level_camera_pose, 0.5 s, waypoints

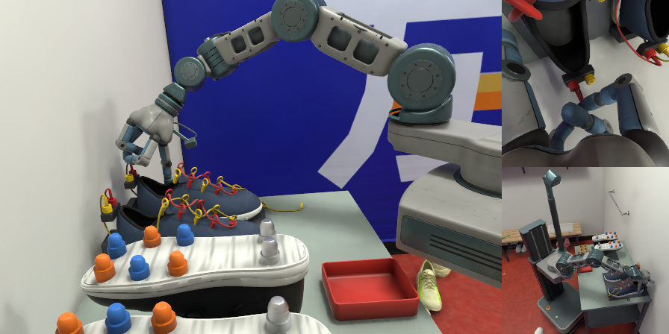R -311 283 829, -63 71 -30, -56 -69 -45, 84, tips 0 -127 135, 7 0 128, 0 -23 99, -6 0 128. Base. Camera 433, -2 34 94, 100 7 0
R422571457437571470444431455084t500500500i500500500m500500500r500500500 B500500500

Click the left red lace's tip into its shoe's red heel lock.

R422572458437571469444431455084i493500494r507500494
